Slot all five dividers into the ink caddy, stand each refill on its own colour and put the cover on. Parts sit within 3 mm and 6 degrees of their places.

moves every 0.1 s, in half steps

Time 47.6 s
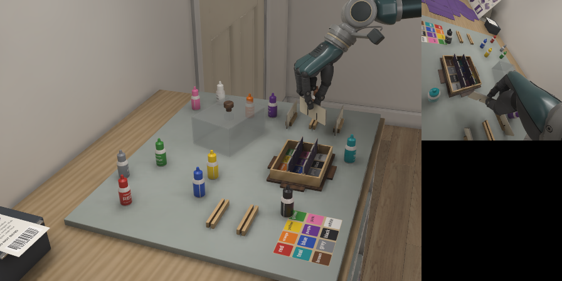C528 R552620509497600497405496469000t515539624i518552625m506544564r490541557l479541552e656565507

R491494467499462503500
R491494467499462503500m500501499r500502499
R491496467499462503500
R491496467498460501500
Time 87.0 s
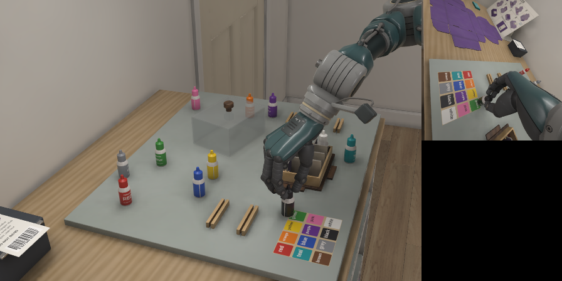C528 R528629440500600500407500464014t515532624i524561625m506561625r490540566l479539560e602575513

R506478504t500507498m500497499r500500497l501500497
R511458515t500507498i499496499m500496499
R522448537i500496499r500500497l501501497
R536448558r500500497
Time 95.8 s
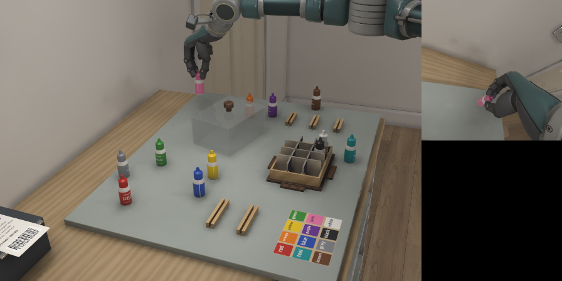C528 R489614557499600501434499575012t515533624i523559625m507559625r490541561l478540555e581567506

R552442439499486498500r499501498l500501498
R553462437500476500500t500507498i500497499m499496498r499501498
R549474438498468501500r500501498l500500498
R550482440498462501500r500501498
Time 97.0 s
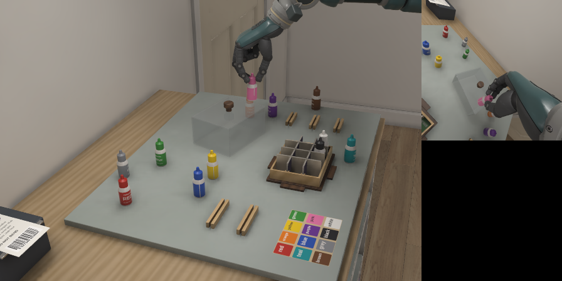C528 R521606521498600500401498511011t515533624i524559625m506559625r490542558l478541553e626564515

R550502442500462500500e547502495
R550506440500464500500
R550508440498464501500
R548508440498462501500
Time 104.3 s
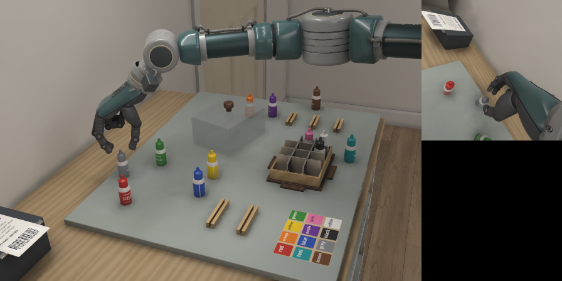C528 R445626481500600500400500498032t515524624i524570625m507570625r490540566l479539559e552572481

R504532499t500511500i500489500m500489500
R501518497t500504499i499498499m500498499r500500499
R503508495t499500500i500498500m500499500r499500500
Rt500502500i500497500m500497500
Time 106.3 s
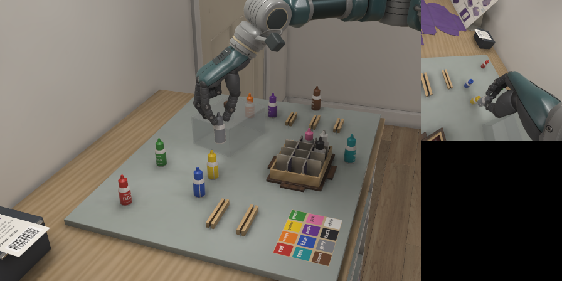C528 R501608476500600500402500479011t515533624i524559626m506559626r490542558l478541553e598564512

R616494488497484497500e599498520
R616496488497484499500t500506499e605498512
R616498488499486498500e607500505
R614502488499486498500t500505499i500497499m500497499r500500501e609504500
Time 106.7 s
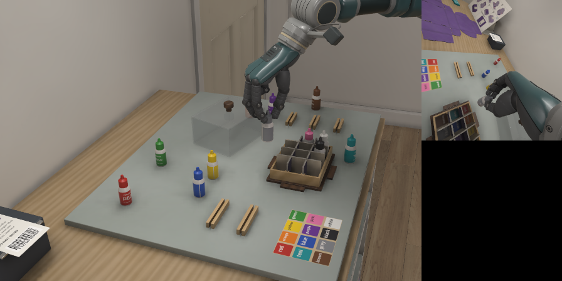C528 R525608474501600499405500469011t515533624i523559626m506559626r490542558l478541553e620564515

R614510488497488499500m500498499l501499501e613504491
R608520490499492498500t499504499i500498499r500499502
R587534491499496498500t499503499i500499499m500499499r500499502l501499502
R560542491t499502499r500499502l500499502
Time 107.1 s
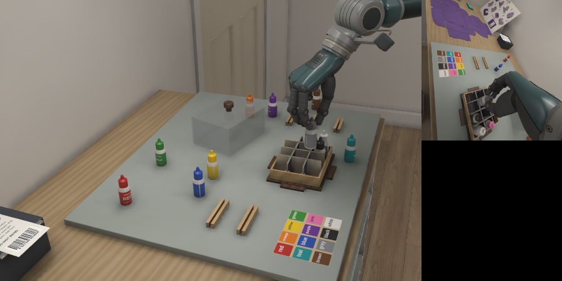C528 R546613473501600498407500464012t514532624i524559625m506560625r490541560l479540554e642565512

R530530495r500500502l500499503
Rt501505499i499498500m500497499l500500502
Rt501508499i499497500m500496499r500500499l500501500
Rt501508498r500500498l500501498
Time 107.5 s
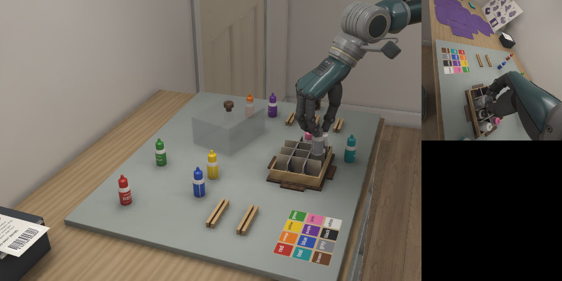C528 R548616472501600498407501464011t515533625i524559626m506559626r490541561l478540556e646565511

R501500497i499496499r500500497
R499506496504500501500t500505499i499497499r500501498l501500498
R498512494506500500500t500503499m500497499l501500499
R498518494i500498499m500498499r500500501l501500501
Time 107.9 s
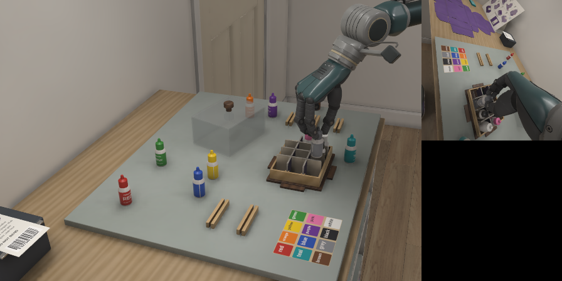C528 R548618472501600500407502464012t515532625i523559626m506559626r490542559l479541554e645565511

R499524498t500503499r500499502
R502530499t500502499r500499503l500499502
R501536497i500499500r500499503l500499502
R501532497t500505499
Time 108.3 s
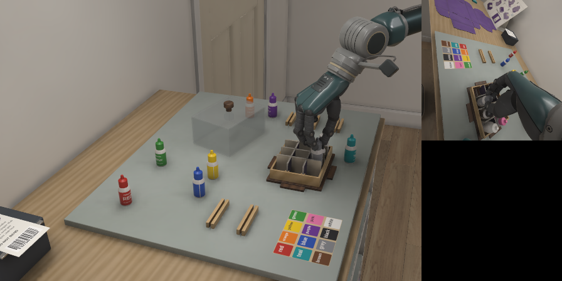C528 R548625472502600501407502464012t515532624i524559625m506559625r490541562l479540556e644566512

R499526498t501508498i499497499m500497499r499500500
R501518497t501508498r500501498l500501498
R501512496r500500497
R501506497t500506499r500501497
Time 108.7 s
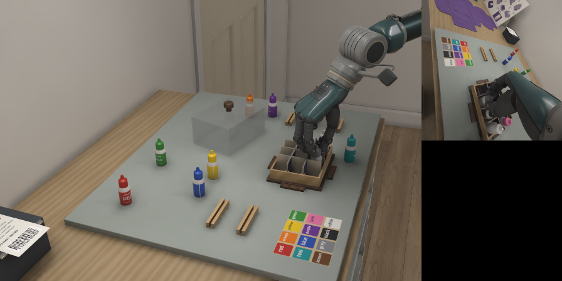C528 R548628472501600501407501464011t515533624i523559625m506559626r490541560l478540555e644567512

Rl500500498
R501502497
hold
Rt500504499i500499500m500498499l501500500
Rt500501500m500499500l500500501
R501502497502502499500t500499500i500501500m500501500
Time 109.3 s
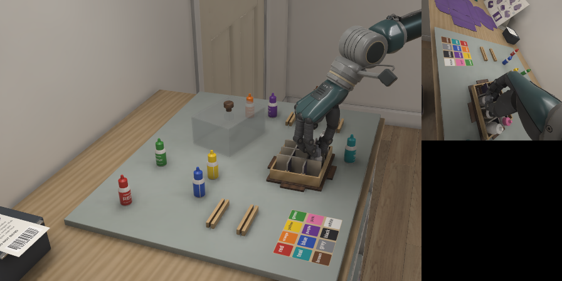C528 R548628472501600501407501464012t514532625i524559625m506559625r490542559l478540554e644567512

Rt500499500i500501500m500502500
R501500496t500498500i500502500m500502500
Rt500498500i500503500m500503500
R501494497t500495500i500506500m500506500r500500501
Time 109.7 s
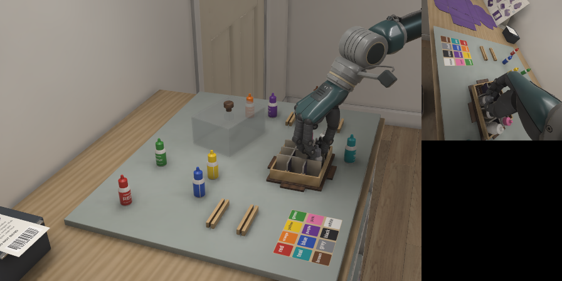C528 R548628472502600501406502465017t514530625i524561625m506562625r490542559l478540554e644567512

R501484497t501492500i500510500m500510500r500500502l501499502
R501474497t501494500m500508500l501499504
R499464496r500500502l501499504
R499458503r500500502l500500503
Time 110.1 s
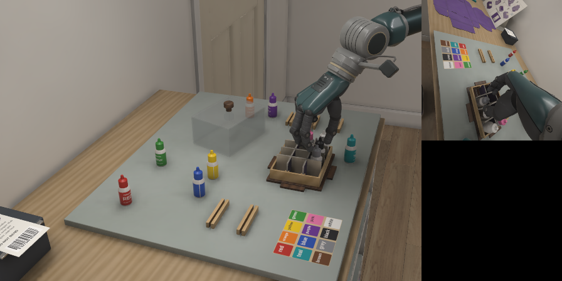C528 R547623472502600501406502465032t515523625i524570625m506571625r490542561l479539558e644566512

R496460527r500500502
R491468556r500500502l500500501
R487482582r500500502l501500501
R483492598
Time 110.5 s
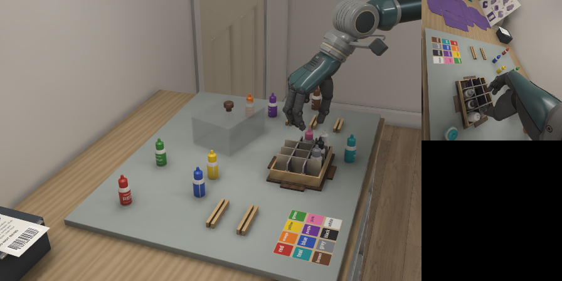C528 R545617486502600501406502465033t515523625i524570625m506571625r490542564l479539559e646565511

R481498605499500503500r500500502
R482502607r500499501
R484504606r500499501
R483506604r500499501
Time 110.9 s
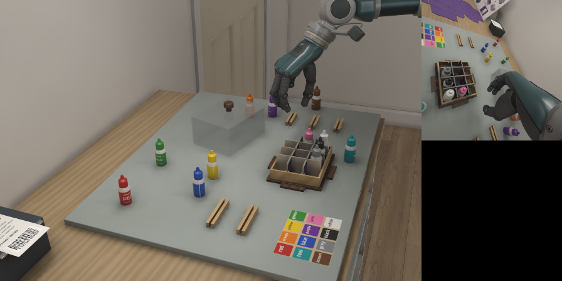C528 R541618509501600500406501465033t515523625i524570625m506571625r490541565l479539559e644566512

R481506605
R481508605501498502500e459500511
R483508604e455500510
R485510602e451504510
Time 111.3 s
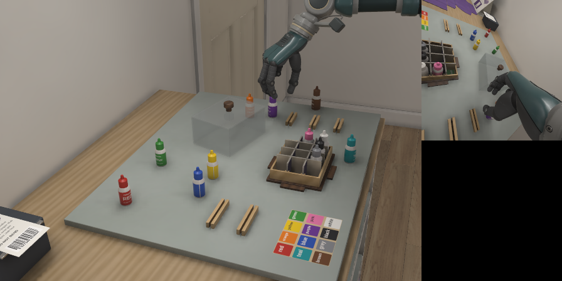C528 R538620532500600499407500464033t515523625i524570625m506571625r490540566l479539559e636566514

R487516588e446508509
R488516573
R492510540
R499504511
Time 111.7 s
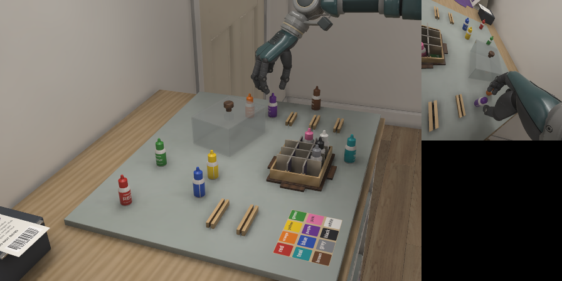C528 R535623545500600499407500464033t515523625i524570625m506571625r490540566l479539559e626568515

hold
hold
R501498497
hold
R501508497t500507500i500494500m500494500
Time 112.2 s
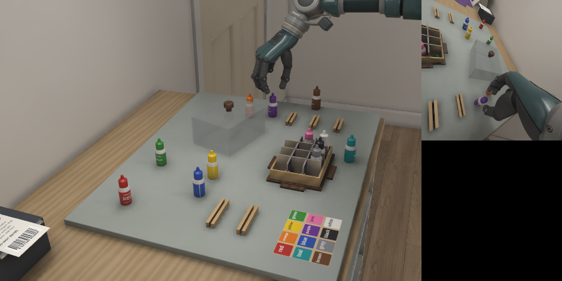C528 R535623545500600500407500464033t515523625i524570625m506571625r490540566l479539559e627568515

R501524497t500511500i500489500m500489500
R501532497t500505499i500498499m500498499
R501526497t500502500i500498500m500498500
R501514497t500503500i500497500m500496500
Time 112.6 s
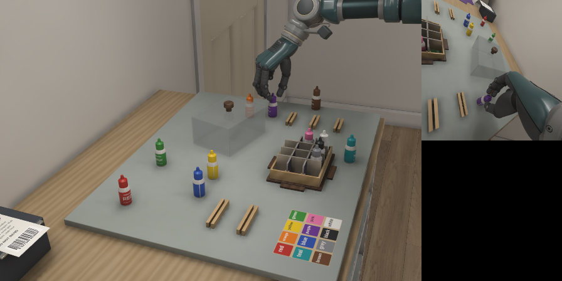C528 R535628545500600500407500464020t515530624i524565625m506565625r490540566l479539559e626569515

Rt500504499i500496500m500496500r500500499
Rt500502500i500498500m500498500r499500500
Rt500502500i500499500m500499500
Rt500506499i499497499m500497499r500500499l500500499
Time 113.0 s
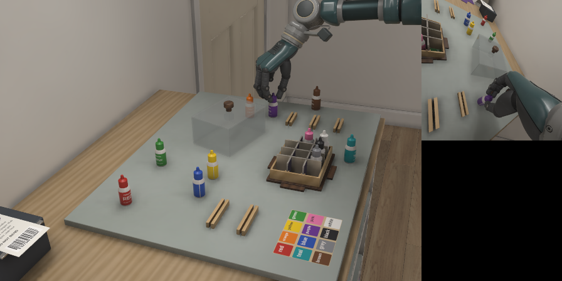C528 R536629545500600500407500464014t515532625i524562626m506562626r490540566l479539559e626569515

Rt500508498i499496499m500496499r500500497l500500497
R503488489i499496499m500496499
R504470473t501507498r500500497
R507458449i500496499m500496498r500500497l501501498
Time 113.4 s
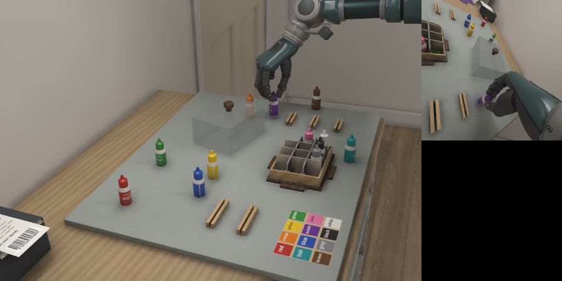C528 R536627543500600500407500464011t515534624i523561625m506560626r490540563l479539557e628569515

R511456423l501501498
R513456405t501506498r500500497l501501498
R514458401m500497499r500501498l500500498
R512460401499500498500
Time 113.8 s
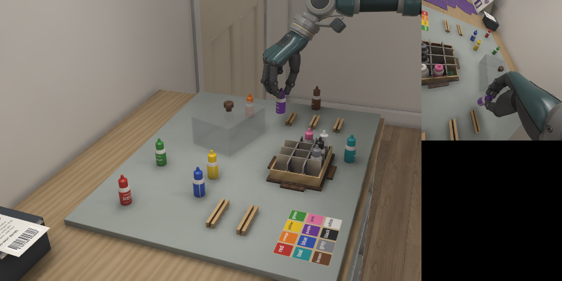C528 R538618525500600501407500464011t515534624i524560625m506560625r490540560l479540554e638566513

R512460401r500501498l500501498
R512460401
R514458401
R514458401
